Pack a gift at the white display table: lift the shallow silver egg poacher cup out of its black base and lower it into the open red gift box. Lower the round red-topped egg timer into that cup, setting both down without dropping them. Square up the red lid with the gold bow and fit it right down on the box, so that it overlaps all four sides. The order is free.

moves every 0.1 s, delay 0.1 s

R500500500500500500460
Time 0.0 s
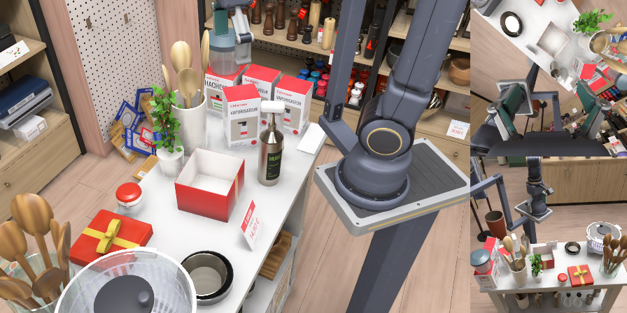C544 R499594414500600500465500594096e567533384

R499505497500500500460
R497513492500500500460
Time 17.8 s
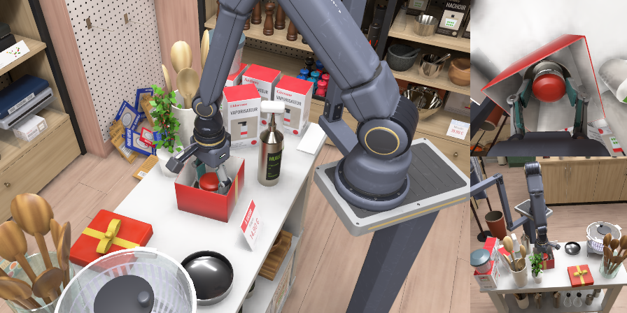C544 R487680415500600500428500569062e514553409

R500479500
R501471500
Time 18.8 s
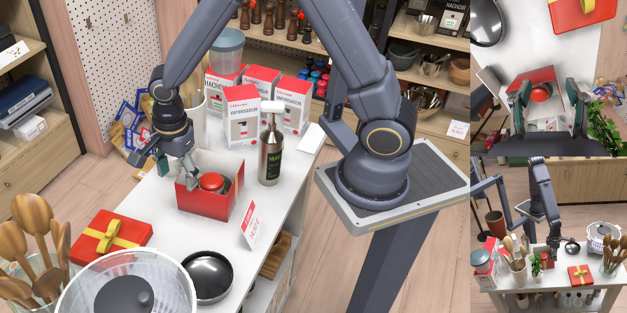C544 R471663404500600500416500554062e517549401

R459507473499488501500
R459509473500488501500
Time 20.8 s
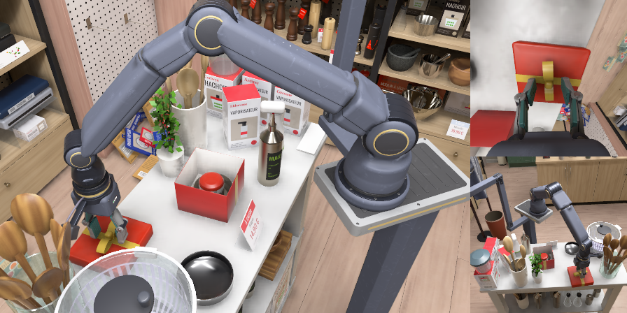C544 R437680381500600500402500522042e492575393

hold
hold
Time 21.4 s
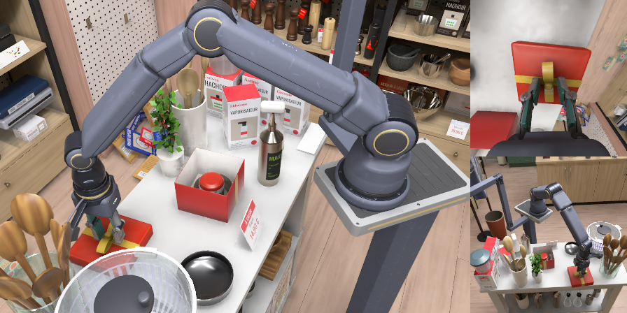C544 R437681381500600500402500522032e492575393

hold
hold
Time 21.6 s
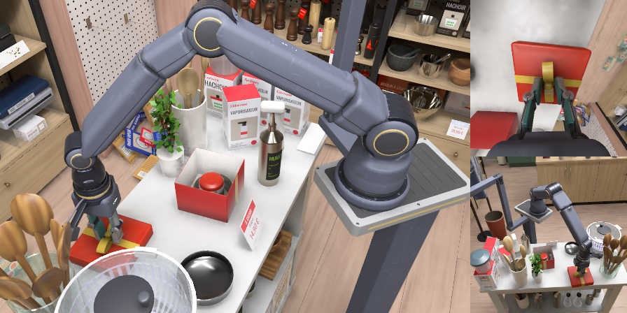C544 R437681381500600500402500522021e492575393

hold
hold
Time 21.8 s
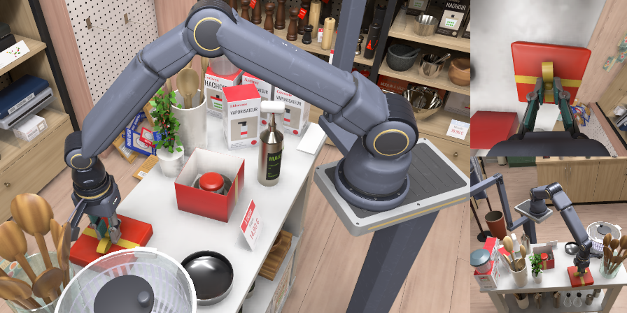C544 R437681381500600500402500522016e492575393

hold
hold
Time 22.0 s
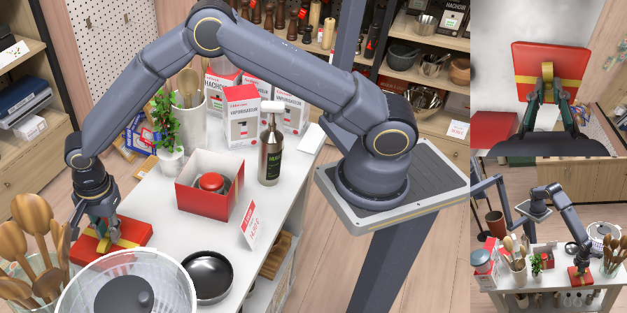C544 R437681381500600500402500522016e492575393

R500496500
R500490500
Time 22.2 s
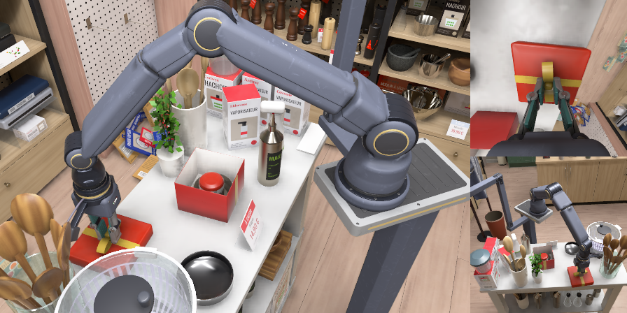C544 R437681381500600500402500522015e492575393

R505482499
R513474497
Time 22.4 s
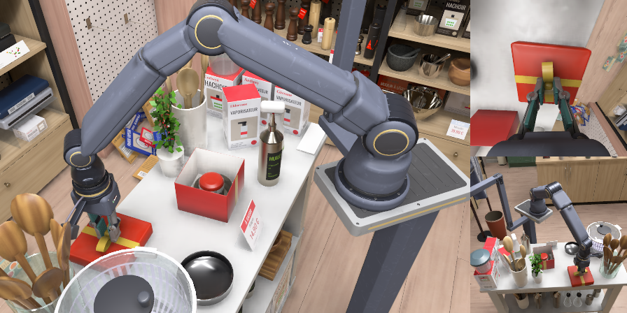C544 R437679381500600500402500521015e493574393

R524471497500499500500
R534471498
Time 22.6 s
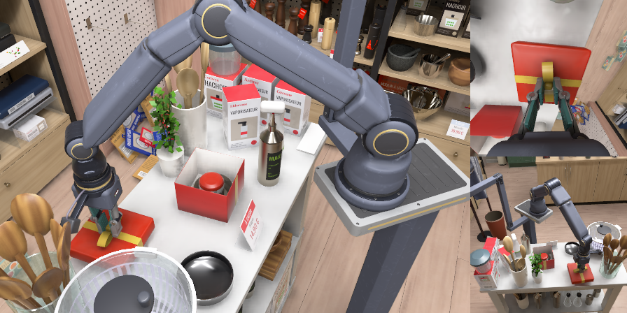C544 R439675381500600500402500521015e496568393

R541473501
R544477505
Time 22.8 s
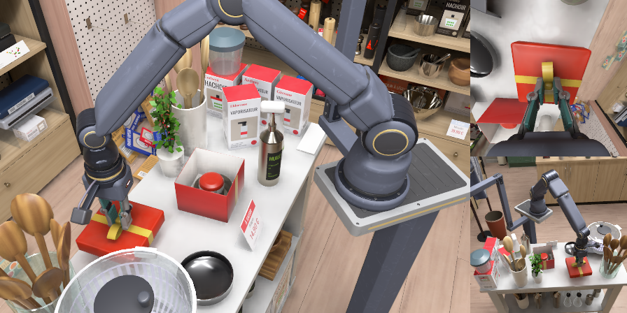C544 R447666380499600500402499521015e502560393

R545480511
R544482517500499499500
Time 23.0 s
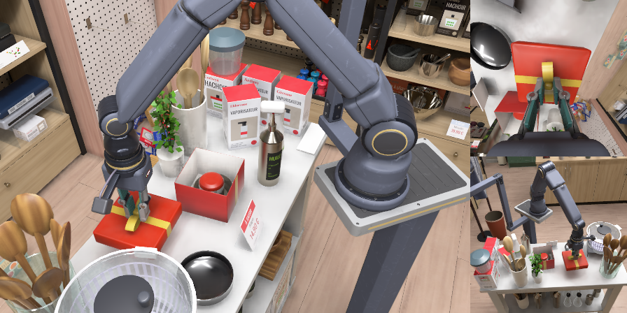C544 R457661382499600500402499521015e510553394

R541484524
R538486529
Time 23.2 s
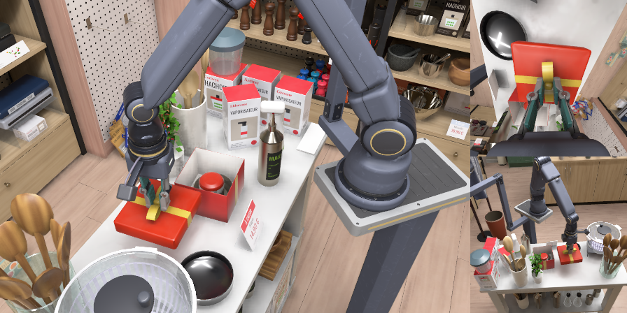C544 R466657385499600500402499520015e518547395

R535489535
R530493540500499499500
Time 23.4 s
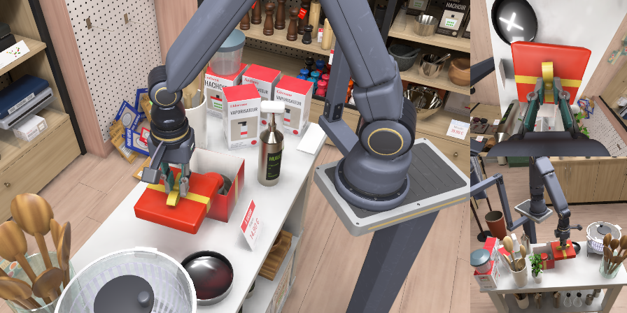C544 R473654390499600500402499520015e526542397

R524497542
R518502543e508498508
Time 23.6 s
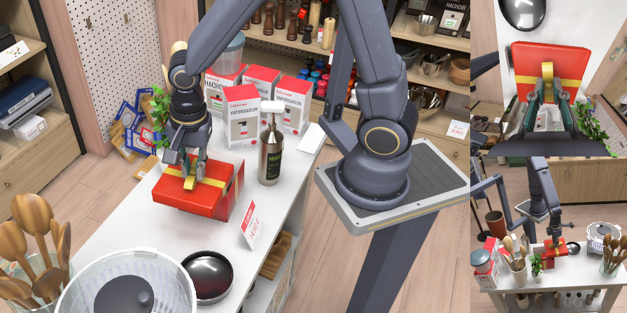C544 R482652400499600500402499519015e532540399

R512507535e499502506
R506510521e494504507
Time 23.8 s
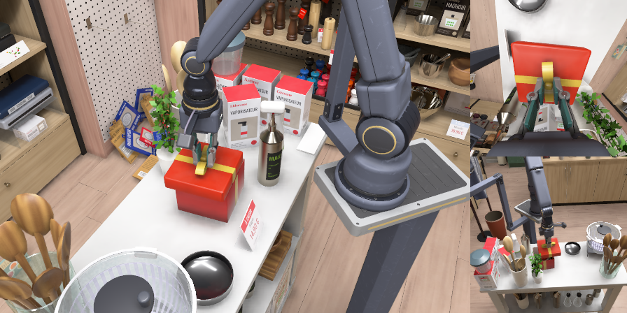C544 R485652407500600500402500519015e534539401

R502509511e493504506
R500505504
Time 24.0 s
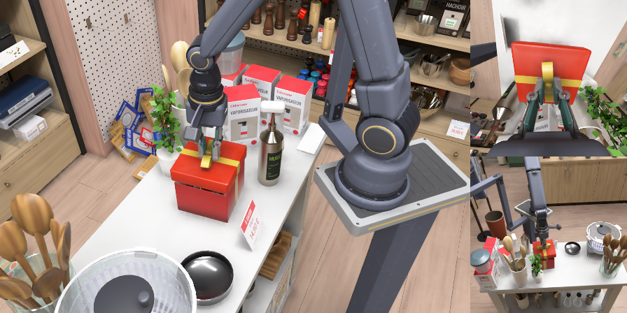C544 R487654414500600500402500519015e533540403

R500501501500499500500
R500500500
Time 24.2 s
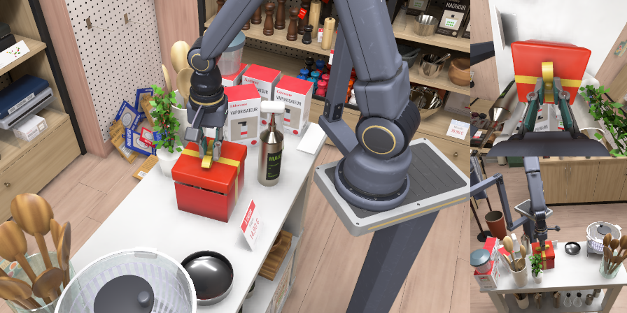C544 R487656416500600500402500519015e532541404

hold
hold
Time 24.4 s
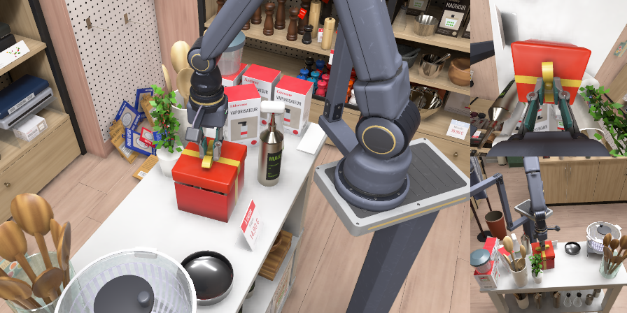C544 R487656416500600500402500518015e532541404

hold
R499504500500501500500
R499508500501501499500
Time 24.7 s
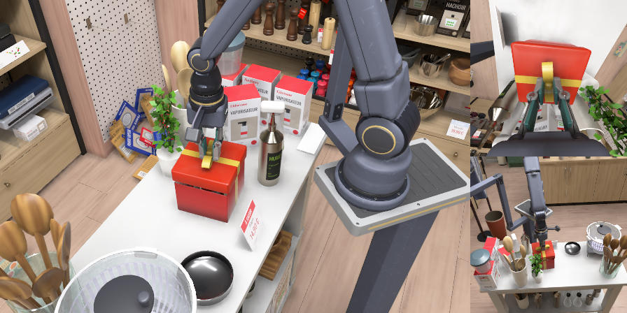C544 R487656416500600500402500518015e532541404

R499509500
R500509500
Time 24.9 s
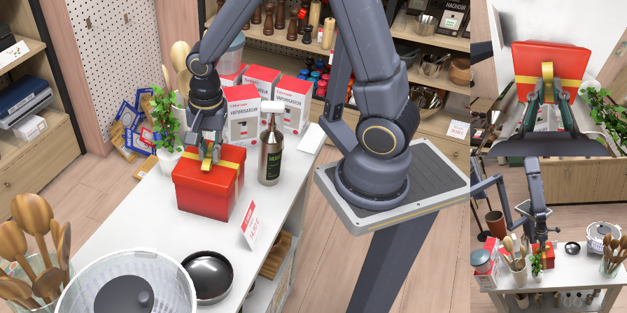C544 R487658416501600500402501519015e531542404

R500512500
R500514500
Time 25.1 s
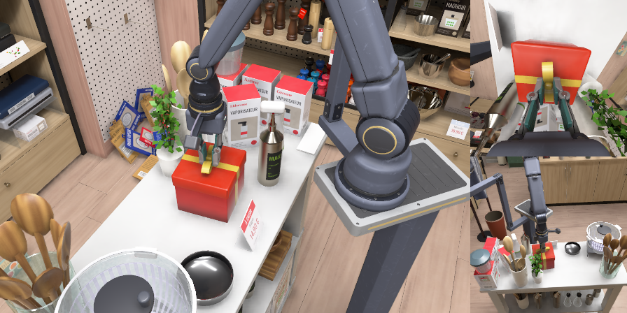C544 R487660416501600501402501519015e529542405

R500512500
R500509500
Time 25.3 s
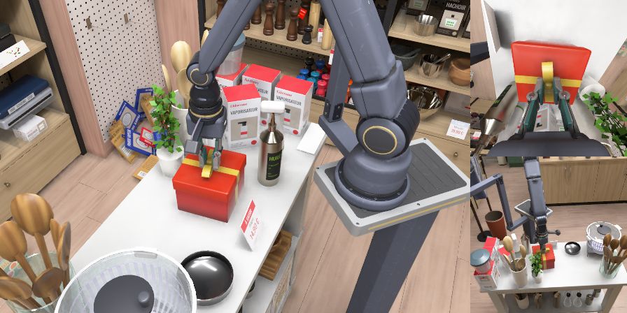C544 R487663416501600500402501519015e527544406

R500506500
hold
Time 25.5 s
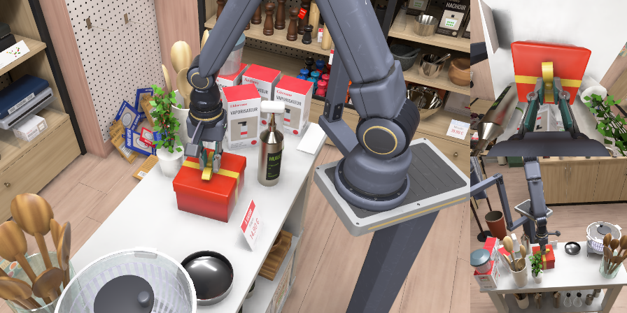C544 R487664416501600501402501519015e526545406

hold
R500501500500500500523
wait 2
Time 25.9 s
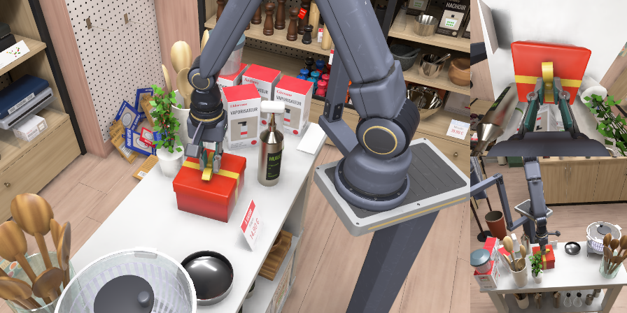C544 R487665416501600501402500519015e525545406

hold
hold
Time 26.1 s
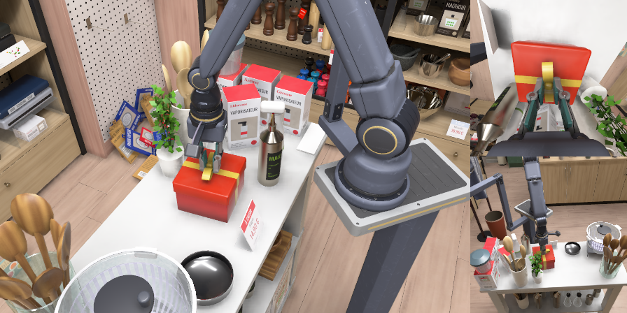C544 R487665416501600501402500519018e525545406

hold
hold
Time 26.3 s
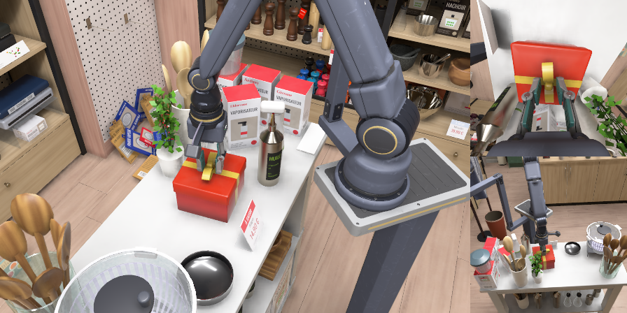C544 R487665416501600501402501519028e525545406

hold
R500499500
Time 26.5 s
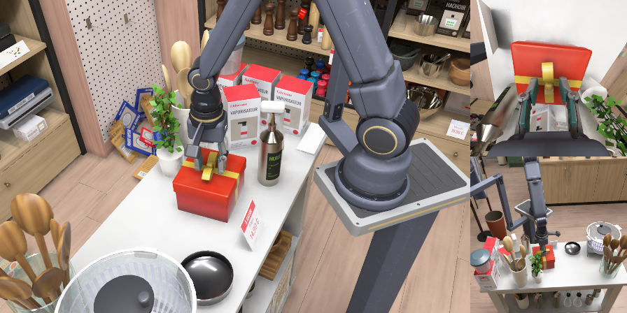C544 R487665416501600501402501519038e525545406

R500494500
R500486500
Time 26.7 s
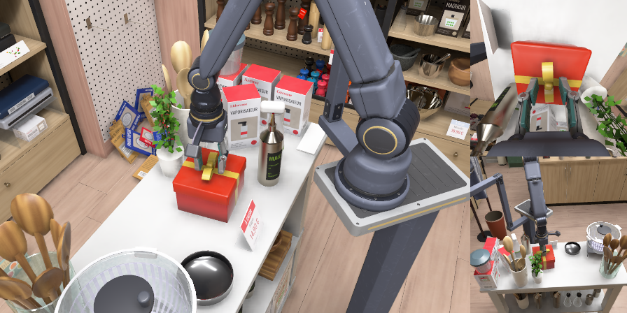C544 R487665416501600501402501519038e525545406

R499478500
R499471500
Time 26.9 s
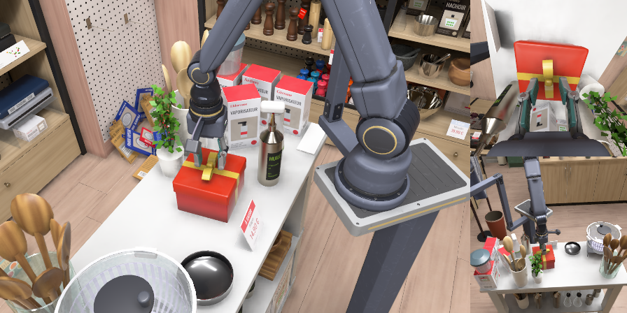C544 R487661416501600501402500519038e528543405

R500468500
R501468500
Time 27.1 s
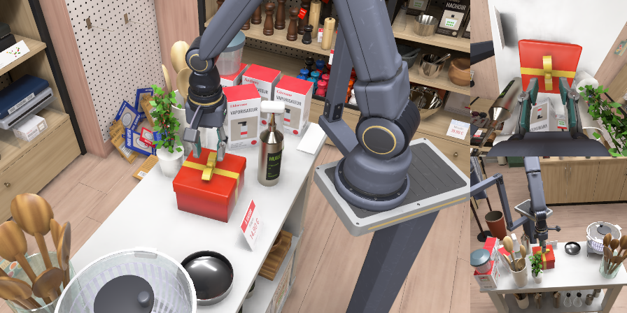C544 R487654416500600501402500519038e532541403

R500475500e515493487
R500484500e508496490
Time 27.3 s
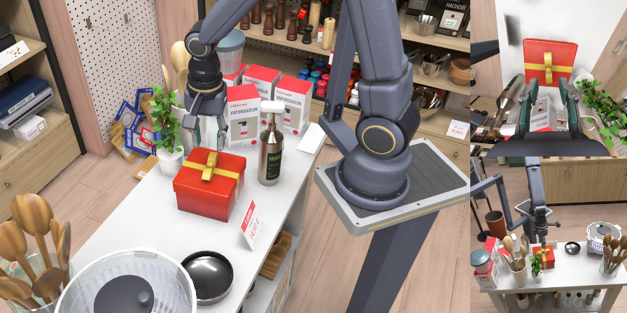C544 R487647416500600501402500519038e537538401

R500492500
hold
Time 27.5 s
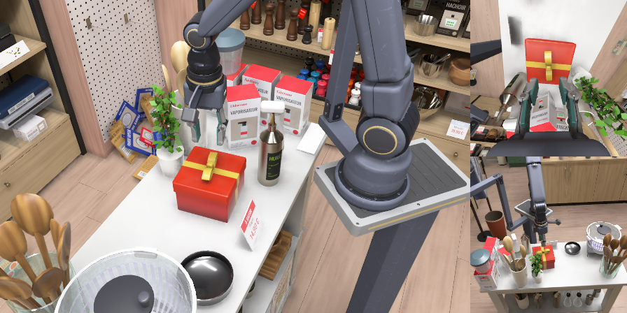C544 R487644416500600501402500519038e539537398

hold
hold
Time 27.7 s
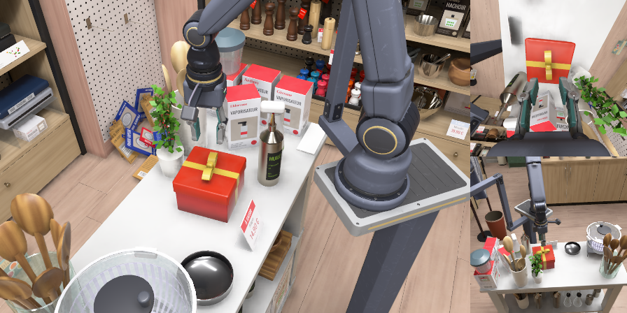C544 R487644416501600501402500519038e540537398

hold
hold
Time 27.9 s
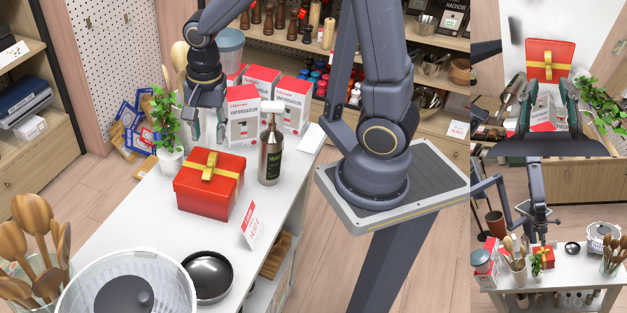C544 R487644416501600501402500519038e539537398

hold
hold
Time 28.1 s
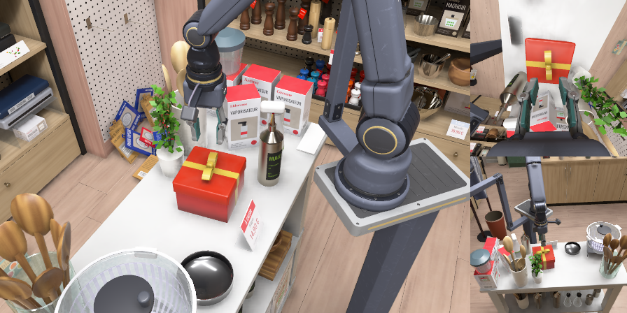C544 R487644416501600501402500519038e539537398

hold
hold
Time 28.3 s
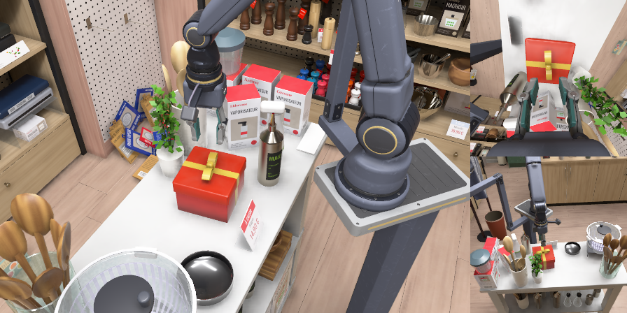C544 R487644416501600501402500519038e539537398

done
